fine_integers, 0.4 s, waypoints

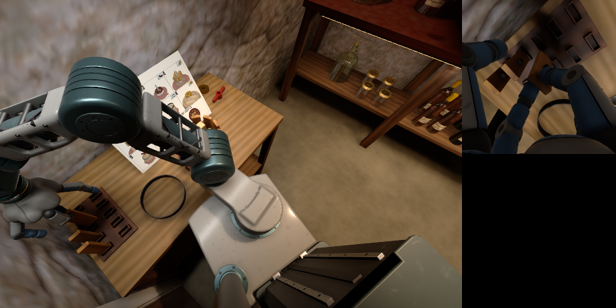R 332 480 181, -5 12 -99, 39 -91 -13, 134, tips 0 -62 157, 13 0 160, 0 92 157, -13 0 160. Base. Camera -5 131 739, 40 -25 -88, -52 -85 0
33151,47967,18147,-29479,-6026,403,13437,0,-6183,15730,1327,0,16011,0,9154,15739,-1276,0,16031,0,0,0

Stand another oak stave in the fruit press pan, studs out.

35135,36247,19181,-28199,-11158,646,13474,0,-6162,15730,48,0,15362,0,9178,15705,-96,0,15457,-1,0,-3
